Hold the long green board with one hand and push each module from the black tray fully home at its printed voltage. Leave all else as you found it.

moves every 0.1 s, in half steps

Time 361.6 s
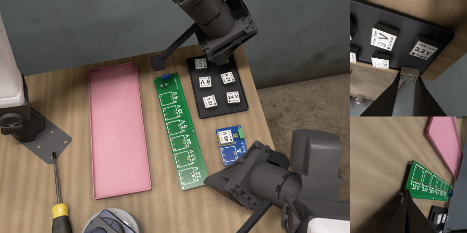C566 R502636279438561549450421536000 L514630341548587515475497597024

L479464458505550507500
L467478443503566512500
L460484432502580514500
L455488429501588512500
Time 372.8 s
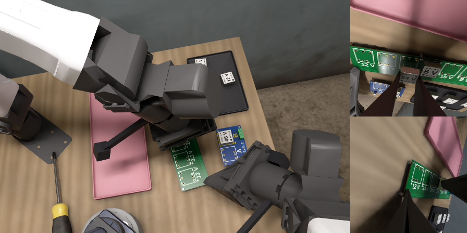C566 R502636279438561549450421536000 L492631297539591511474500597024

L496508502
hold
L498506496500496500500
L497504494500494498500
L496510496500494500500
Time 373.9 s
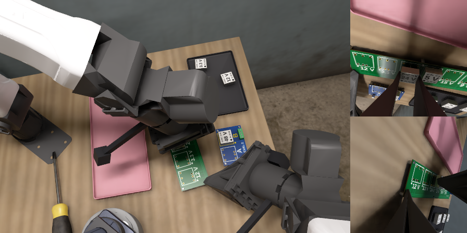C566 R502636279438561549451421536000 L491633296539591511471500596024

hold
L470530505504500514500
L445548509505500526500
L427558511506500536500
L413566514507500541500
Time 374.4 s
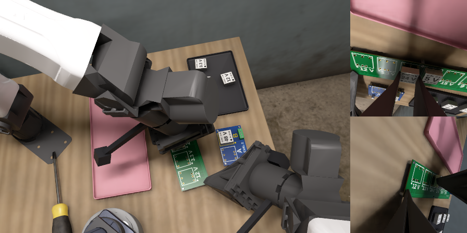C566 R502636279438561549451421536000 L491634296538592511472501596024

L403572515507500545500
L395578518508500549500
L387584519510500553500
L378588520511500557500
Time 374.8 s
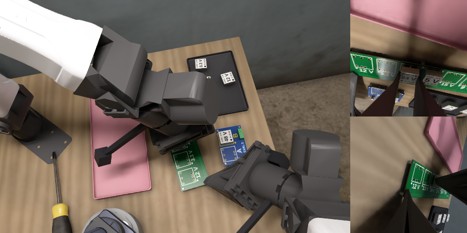C566 R502636279438561549451421536000 L490634296538592511472500596024

L368594524509500561500
L360594525510500565500
L362592522
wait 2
L429540512506500534500
L486498504501500506510
L492494503500500504506
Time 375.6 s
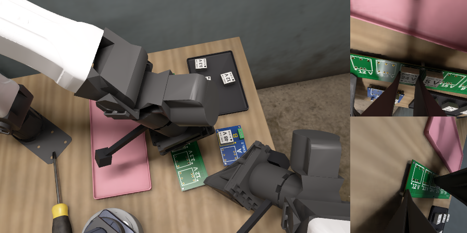C566 R502636279438561549451421536000 L491635296539592511471500596031

L488496499
hold
L498494498
L500494498498500500500
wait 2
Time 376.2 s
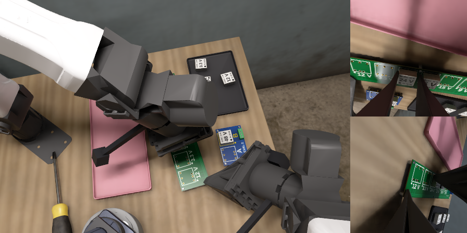C566 R502636279438561549451421536000 L490635296537592511471500596030

hold
L502472502
L507452505500500498500
L516450514500500498500
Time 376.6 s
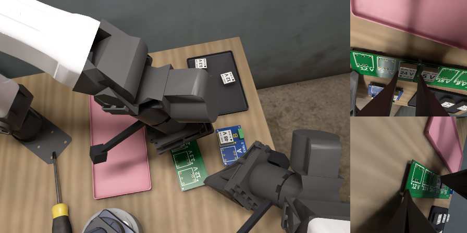C566 R502636279438561549451421536000 L490630297536592512471499596030

L524464529500502500508
L542476549498502498500
L560486565500504496500
L569496574500504498500
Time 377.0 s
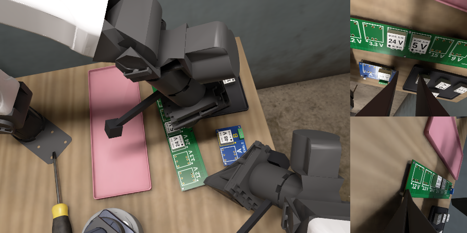C566 R502636279438561549451421536000 L499626307538592511473500596030

L567500573500504498500
L558504562500504498500
L542510547
L521520526
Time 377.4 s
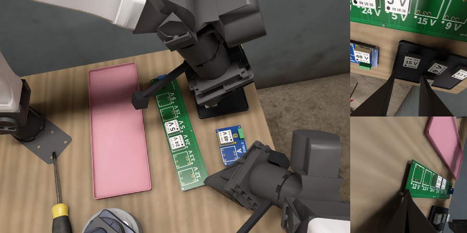C566 R502636279438561549451421536000 L508627318539592510475500597038

L505528509498500502500
L498524502
hold
hold
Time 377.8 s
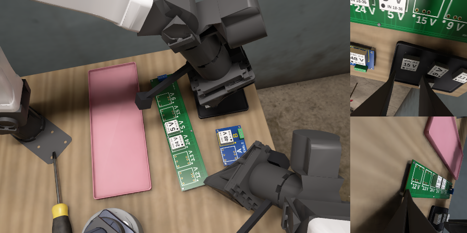C566 R502636279438561549451421536000 L508629318539591510474500597038

hold
L496522500
L498530500498502502500
L496534500
L498530500
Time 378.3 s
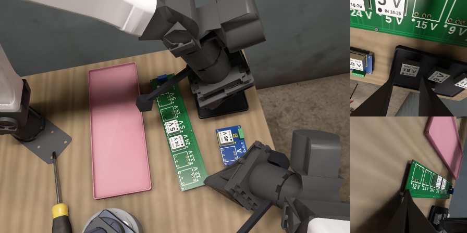C566 R502636279438561549451421536000 L508632318539592510475500597038

L498526500500502502500
L498520502
L496516502
hold
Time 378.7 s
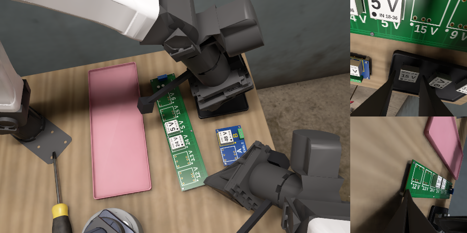C566 R502636279438561549451421536000 L508635318539591510475500597038

hold
L496512500498500504462
hold
hold
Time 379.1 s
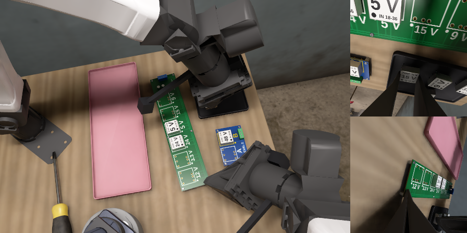C566 R502636279438561549451421536000 L508635318539592510475500597024

hold
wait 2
L500478502500500500500
L498448500500500498500
L479442494500500498500
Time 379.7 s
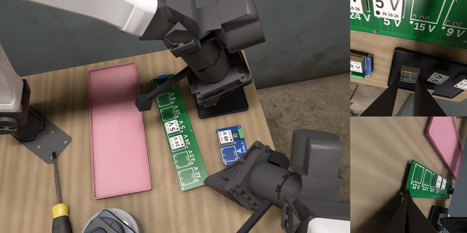C566 R502636279438561549451421536000 L507631318538592510476500597024

L456454489500498498500
L430470484502496496500
L409484480502496496500
L413500480
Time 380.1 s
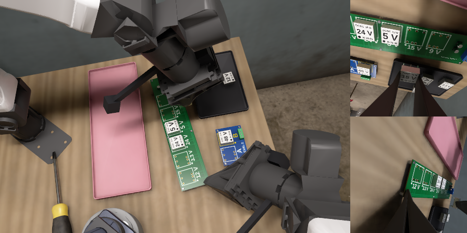C566 R502636279438561549451421536000 L493626315539591511474500597024

L438512485500496498500
L467526492500498500500
L486534498500498502500
L498524500
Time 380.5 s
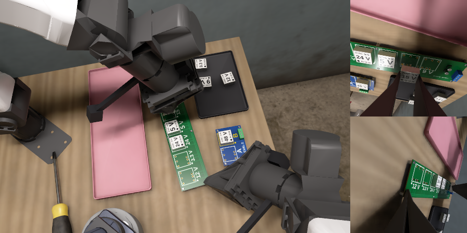C566 R502636279438561549451421536000 L487630314538592511473500596024

hold
hold
hold
L494504499500498500500
L492504497
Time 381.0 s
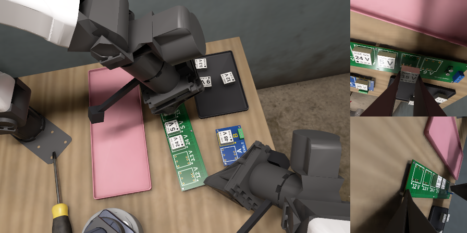C566 R502636279438561549451421536000 L487631313539592511472501596024

L494512497
L498516498502498500500
L502514500
L502510500
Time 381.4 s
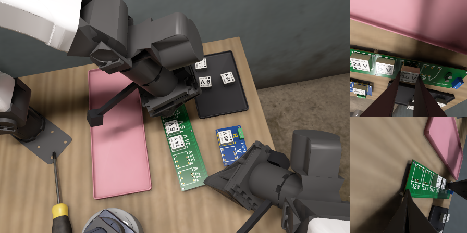C566 R502636279438561549451421536000 L487633313538592511472500596024

L500510500500500502500
hold
hold
L472530499502500516500
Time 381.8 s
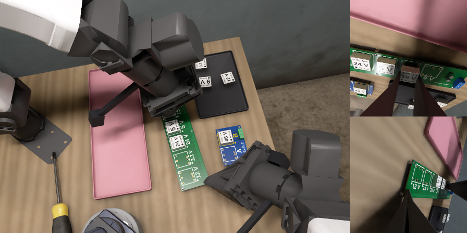C566 R502636279438561549451421536000 L487633313539591511472500596024

L447550498501502528500
L432560500500502534500
L415568500499502540500
L403572497499502546500
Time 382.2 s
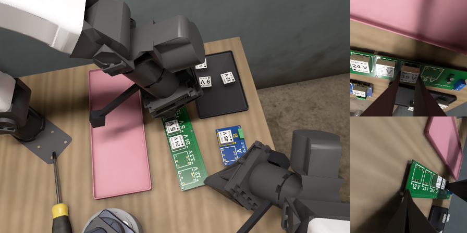C566 R502636279438561549451421536000 L487634313538592511472500596024

L393576497500502550500
L383578498498502555500
L375582497499502557500
L366584494499502561500
L358588495500500564500
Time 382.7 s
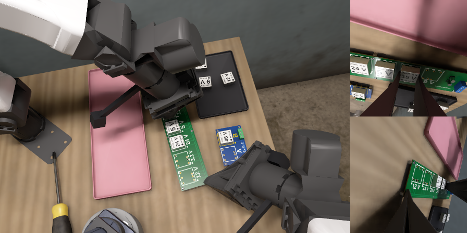C566 R502636279438561549451421536000 L486636312536593511473500596024

L358586495
hold
hold
L430542500500500532500
L486506504501500506510
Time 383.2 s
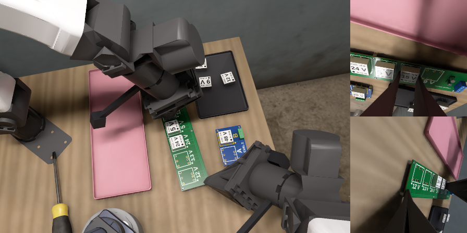C566 R502636279438561549451421536000 L486635313538592511472500596024

L492504503500500504506
L492504499
hold
hold
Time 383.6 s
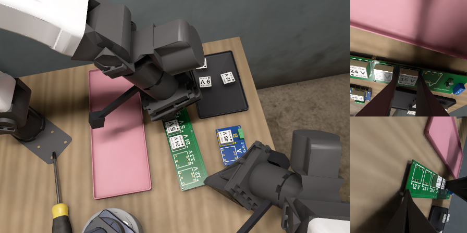C566 R502636279438561549451421536000 L486635313536592511472499596030

hold
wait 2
L504478502500500498500
L509456507
L520450512500504496500
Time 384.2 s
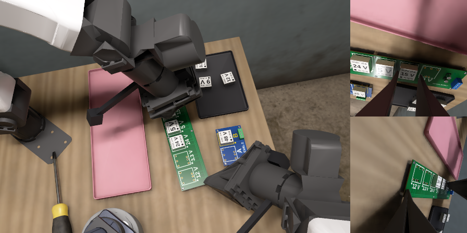C566 R502636279438561549451421536000 L486632314536593511472499596030

L533458520499508494508
L550472534499514490500
L566484547500518486500
L571494556502520484500
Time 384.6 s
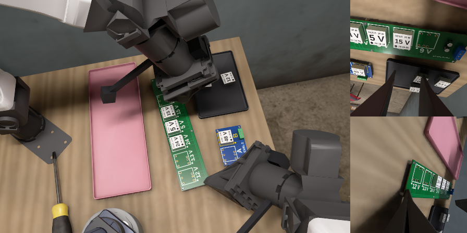C566 R502636279438561549451421536000 L496627321544590508482501598038

L569500558504520483500
L560504551504516485500
L547508539503512490500
L522516520
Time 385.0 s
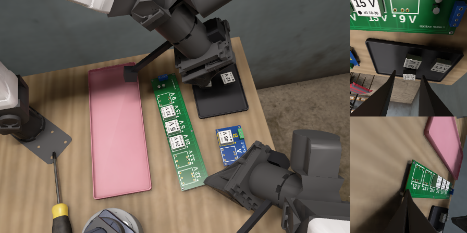C566 R502636279438561549451421536000 L505628329551586505491499600038

L507524507500504500500
L500520500
hold
hold
hold
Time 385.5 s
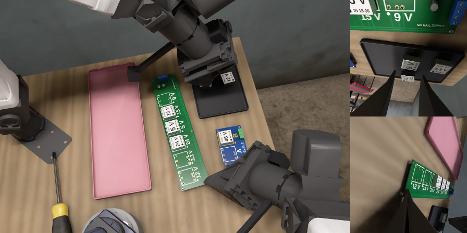C566 R502636279438561549451421536000 L506630330552585505492499600038

L496520496498502502500
L496526496
L496530498498502502500
L498526500
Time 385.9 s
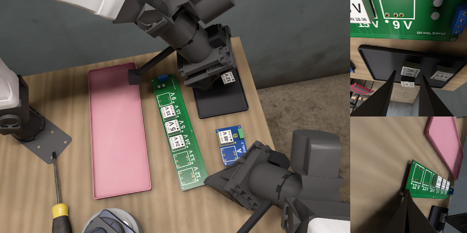C566 R502636279438561549451421536000 L506633330552586504492499600038

L500522500
L498518498
L498514498
hold
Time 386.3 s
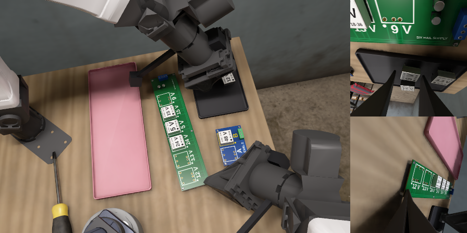C566 R502636279438561549451421536000 L506634329552585504493499600038

L498510500498500502462
hold
hold
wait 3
L498476498500502500500
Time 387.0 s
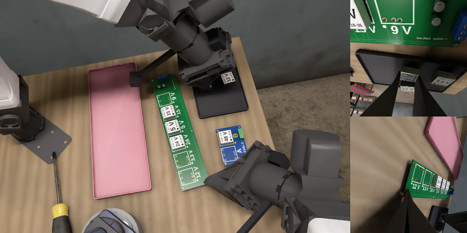C566 R502636279438561549451421536000 L506635329552586504493500600024

L498446498500502498500
L496438498502512500500
L496450496504524502500
L487472493507542509500
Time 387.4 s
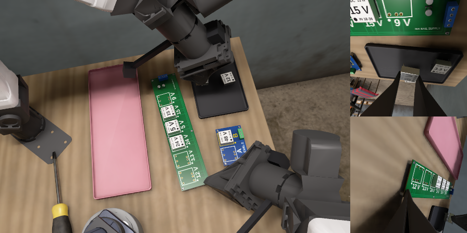C566 R502636279438561549451421536000 L504628329549587501500498600024

L479488490506556515500
L473494489506568515500
L470498487504574514500
L464494488501576510500
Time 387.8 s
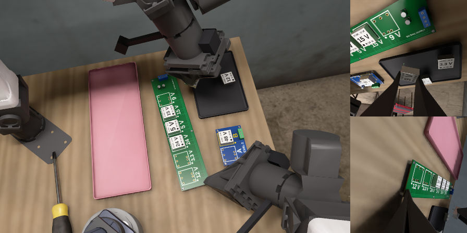C566 R502636279438561549451421536000 L499626327539591489536496593024

L464490488496578504500
L460496487492576501500
L456502485490572499500
L458502485487568495500
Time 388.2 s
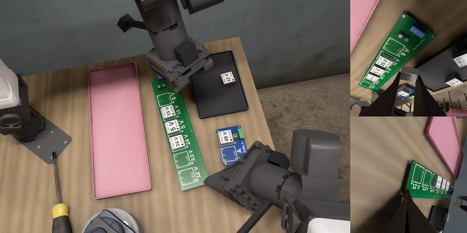C566 R502636279438561549451421536000 L490627324523592468581501558024

L460504487485560492500
L468510488487546493500
L477518489489532495500
L489522491494518497500
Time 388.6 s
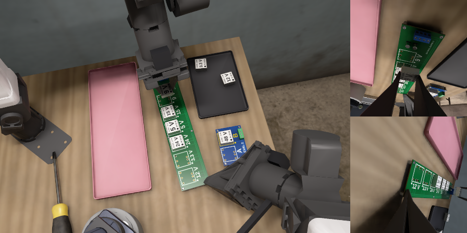C566 R502636279438561549451421536000 L485628322514589456595501530024

L498526496
L500522498
hold
hold
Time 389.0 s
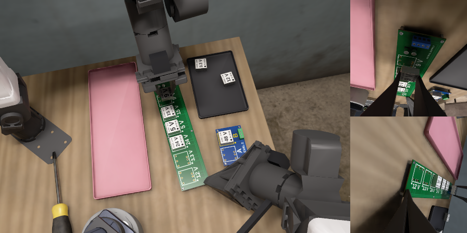C566 R502636279438561549451421536000 L485631322513588454597499525024

L498508498498500500500
hold
hold
L492504497498496498500
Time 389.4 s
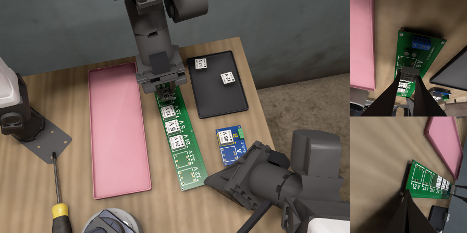C566 R502636279438561549451421536000 L485632322513588454597499526024

L488504497498494498500
L488508497498494500500
L496512496498498500500
L498510498
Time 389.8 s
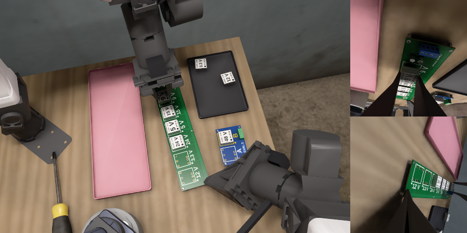C566 R502636279438561549451421536000 L483634321513588454596500528024

hold
L498506498
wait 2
L500492498
L502482498500500498500
L508484499500500496500
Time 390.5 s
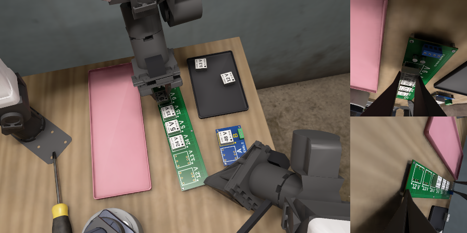C566 R502636279438561549451421536000 L482633321512588453596501528024

L516492498501502494500
L512500497499502494500
L506504497500502498500
L500508496
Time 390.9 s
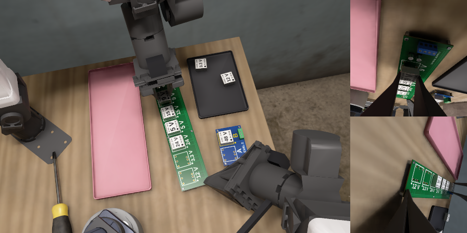C566 R502636279438561549451421536000 L483634321514588454596499527024

L498508496
hold
L498508496
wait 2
L484526500501500508500
L472542503502500516500
L464550506505500522500
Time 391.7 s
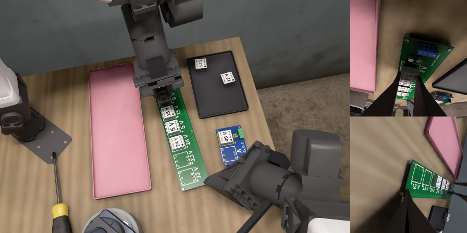C566 R502636278438561549451421536000 L483634321513588454596500527024

L456558505505500526500
L451562508505500528500
L445564511507500529500
L441570509508502531500
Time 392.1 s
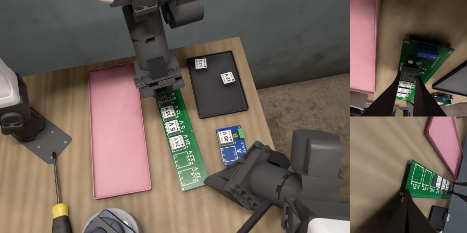C566 R502636278438561549451421536000 L483636321513588454596500527024

L435574512508502533500
L431574512510502535500
L427578511511502539500
L425578513
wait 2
L463540508506500519500
L492510503502500504510
L494504501500500502506
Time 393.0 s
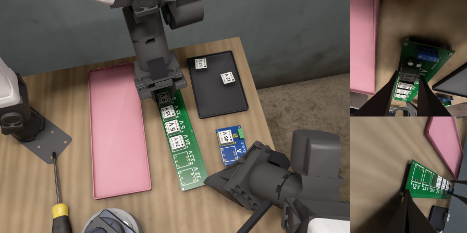C566 R502636278438561549451421536000 L483636321513587453596500527032

L494506503
hold
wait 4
L498482504502500500500
L503460506504500498500
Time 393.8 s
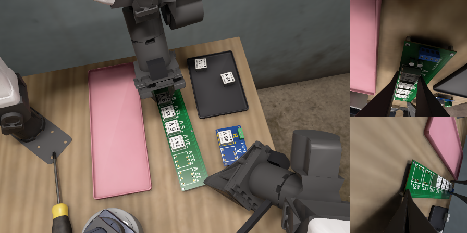C566 R502636278438561549451421536000 L482635321513587453596501527030

L514454516506504497500
L528464531508508499508
L546476547510514501500
L560490563514518502500
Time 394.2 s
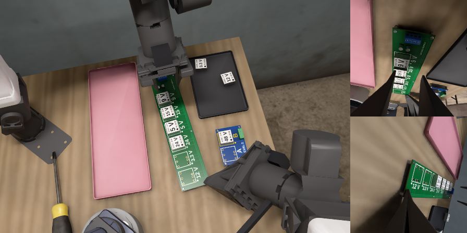C566 R502636278438561549451421536000 L487628325511589456597499522038

L567500573514522502500
L565506571514522502500
L553510560510520503500
L540512546508514503500
